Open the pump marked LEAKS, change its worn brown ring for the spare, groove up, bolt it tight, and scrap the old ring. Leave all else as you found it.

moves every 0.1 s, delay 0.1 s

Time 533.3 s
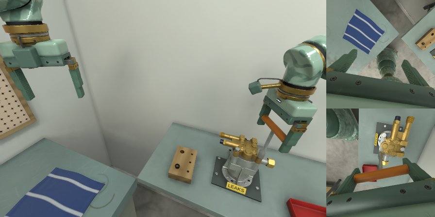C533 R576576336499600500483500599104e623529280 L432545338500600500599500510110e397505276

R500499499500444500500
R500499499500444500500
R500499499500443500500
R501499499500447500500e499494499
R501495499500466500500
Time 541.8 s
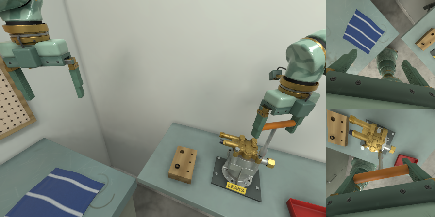C533 R577573336499600500600501509104e623532281 L432545338500600500599500510110e397505276

R500499499500557499500
R500499499500557500500e499502501
R500499499500557500500
R500499499500557500500
R500499499500556500500
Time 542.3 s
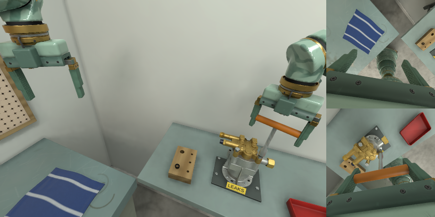C533 R577574335499600500549500413104e623535281 L432545338500600500599500510110e397505276

R500499499500556500500
R500499500500556499500
R499499500500557500500
R499499499500556500500
R500500499500553500500
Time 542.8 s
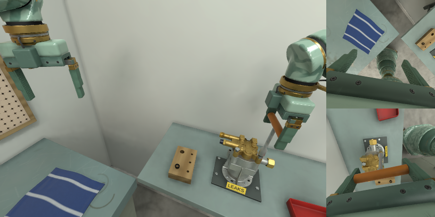C533 R577574335499600500461500408104e623538282 L432545338500600500599500510110e397505276

R500501499500534500500
R499503500
R499504500500502500500
R500503500
R500502499
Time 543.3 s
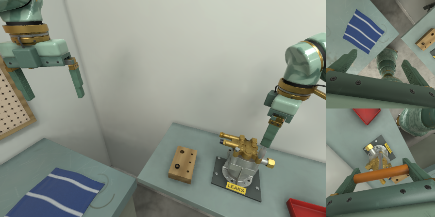C533 R577575335499600500428499431104e623540283 L432545338500600500599500510110e397505276

hold
hold
hold
R500499500500478500500
R500499500500455500500
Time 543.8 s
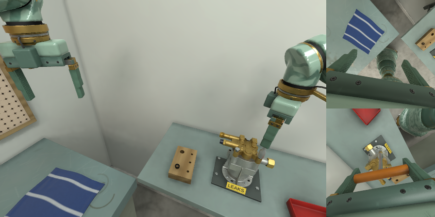C533 R577576335499600499436499423104e623540283 L432545338500600500599500510110e397505276

R500498500501445500500
R500498500501444500500
R501498500501444500500
R501499500500444500500
R500499500500444500500
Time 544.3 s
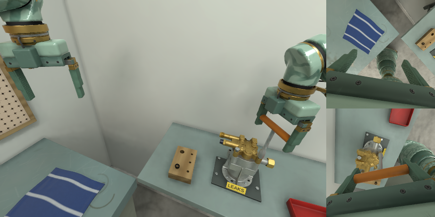C533 R577576335499600499531500405104e623537282 L432545338500600500599500510110e397505276

R500499499501444500500
R500499499501444500500e501491497 Le500500500
R500499499500443500500
R500499500500443500500
R500499500500444500500
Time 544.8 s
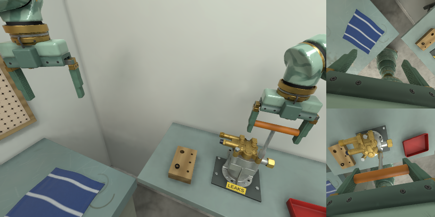C533 R577576336499600499597500477104e623534281 L432545338500600500599500510110e397505276

R501499499500444500500
R500499499500444500500
R500499499500443500500
R500499499500444500500
R501499499500443500500
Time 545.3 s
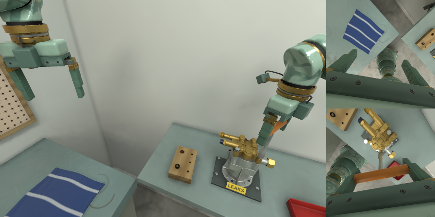C533 R577575336499600500570501571104e623531280 L432545338500600500599500510110e397505276

R501499499500444500500
R501499500500444500500
R500499500500444500500
R500499499500444499500
R500499499501444499500
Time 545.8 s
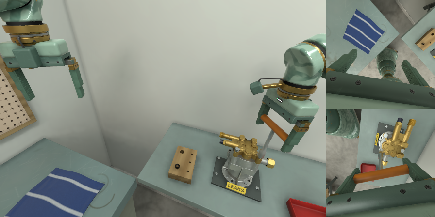C533 R577575336499600499486500599104e623530280 L432545338500600500599500510110e397505276

R500499499500443500500
R501499500500444500500e499491498
R501499500500444500500
R500498499500448500500
R500495499500467499500
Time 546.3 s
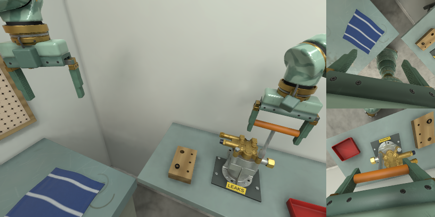C533 R577575336499600500408499540104e623527279 L432545338500600500599500510110e397505276

R500492499500490499500
R500493500500520499500
R500497500500544500500
R500499500500555500500
R500499499500555500500
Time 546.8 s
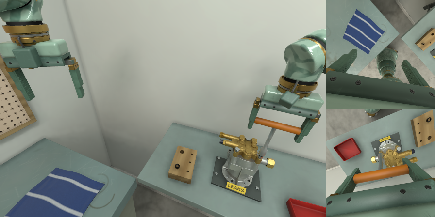C533 R577573336500600499419500559104e622526280 L432545338500600500599500510110e397505276

R500499499500556500500
R500499499501557500500
R500499500501557499500
R500499499500556499500
R500500499500555500500
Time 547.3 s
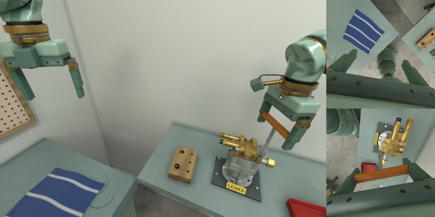C533 R577573336500600500518500598104e623529280 L432545338500600500599500510110e397505276

R500499499500556500500
R500499499500557500500
R500499500500556500500
R500499500500557500500
R500499499500557499500e499500501
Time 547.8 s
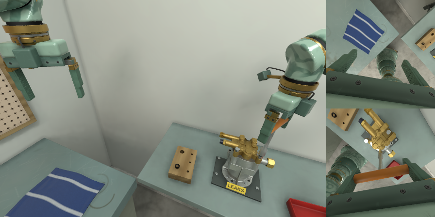C533 R577573336499600499589501546104e623532281 L432545338500600500599500510110e397505276

R500499499500557499500
R500499499500557499500
R500499499500556500500
R500499499500556500500
R500499499500557500500
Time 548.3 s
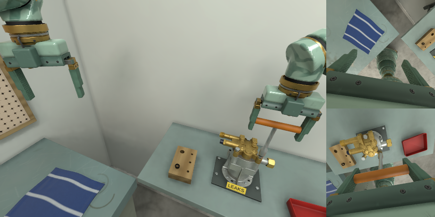C533 R577573335499600499586500448104e623533281 L432545338500600500599500510110e397505276

R500499500500557499500
R500500500500556499500
R499499499500556500500
R499499499500556500500
R500499499500556500500
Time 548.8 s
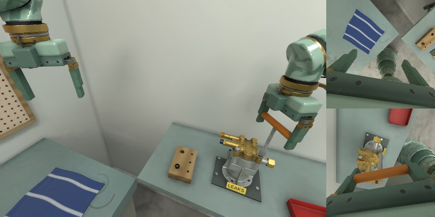C533 R577573335499600500500500400104e623536282 L432545338500600500599500510110e397505276

R500499499500556500500
R500500499500553499500
R500501500500534499500
R500503500500513500500
R500504500
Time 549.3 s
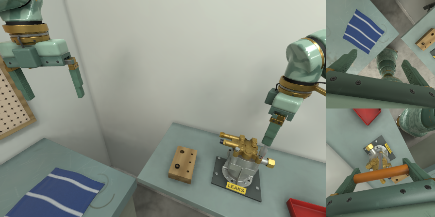C533 R577574335500600500427499431104e622540283 L432545338500600500599500510110e397505276

R500504499
hold
hold
hold
hold
hold
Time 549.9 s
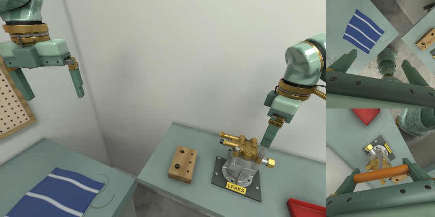C533 R577575335499600499427499431104e623541283 L432545338500600500599500510110e397505276

R500499500500478500500
R500499500500455500500
R500499500501444500500
R500499499501444500500
R500499499501445500500
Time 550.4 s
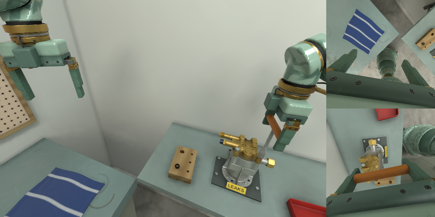C533 R577575335499600499490499400104e623538282 L432545338500600500599500510110e397505276

R501499499500444500500
R501499500500444500500
R501499500500444500500
R500499499501444500500
R500499499501444500500
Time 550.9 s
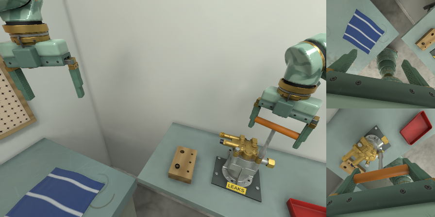C533 R577575335499600499573500431104e623536282 L432545338500600500599500510110e397505276

R500499499500444500500e500491498 Le500500500
R501499500500444499500
R500499500500443499500
R501499499500444500500
R501499499500443500500
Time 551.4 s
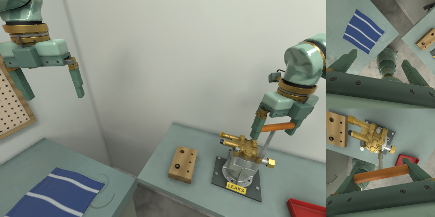C533 R577575335499600500593501536104e623532281 L432545338500600500599500510110e397505276

R501499499500444500500
R500499500500444499500
R501499500500443499500
R501499499500444500500
R501499499500443500500
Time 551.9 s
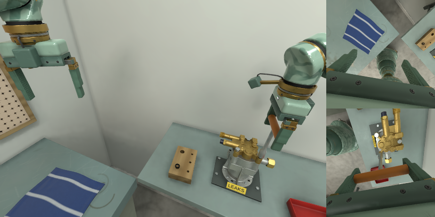C533 R577575336499600500518501598104e623530280 L432545338500600500599500510110e397505276

R501499499500444499500
R500499500500444499500
R500499500500444499500
R501499499500443500500
R501499499500443500500e500492497
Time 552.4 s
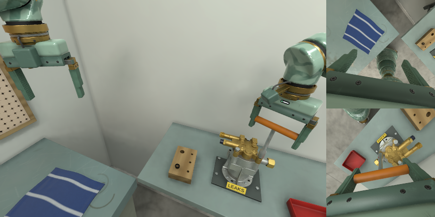C533 R577575336499600499433500574104e623528280 L432545338500600500599500510110e397505276

R500498499500447500500
R500494499500467499500
R500490500
R500491502500506500500
R500495506500515500500
